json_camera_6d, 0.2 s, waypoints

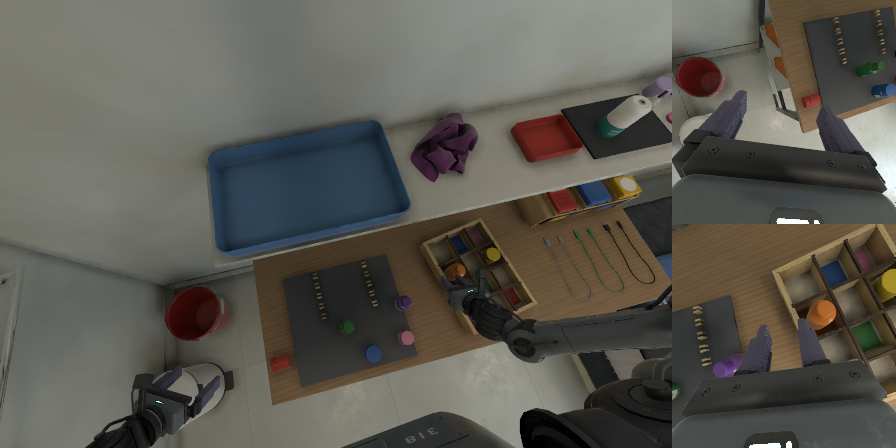R 359 177 867, -8 -27 96, 99 -14 5, 37. L -336 370 666, 20 -11 97, 97 15 -18, 94. Base. Head -17 69. Camera 1036, 0 -36 -93
{"right": {"position": [0.359, 0.177, 0.867], "rotation": [-0.118, -0.952, -0.283, 0.990, -0.136, 0.047], "gripper": 0.037}, "left": {"position": [-0.336, 0.370, 0.666], "rotation": [0.121, -0.983, -0.140, 0.973, 0.146, -0.181], "gripper": 0.094}, "base": [0.000, 0.000, 0.000], "head": [-0.297, 1.200]}

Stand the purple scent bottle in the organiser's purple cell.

{"right": {"position": [0.314, 0.207, 0.845], "rotation": [-0.220, -0.936, -0.275, 0.962, -0.254, 0.097], "gripper": 0.044}, "left": {"position": [-0.336, 0.370, 0.666], "rotation": [0.122, -0.983, -0.140, 0.973, 0.146, -0.180], "gripper": 0.094}, "base": [0.000, 0.000, 0.000], "head": [-0.295, 1.200]}
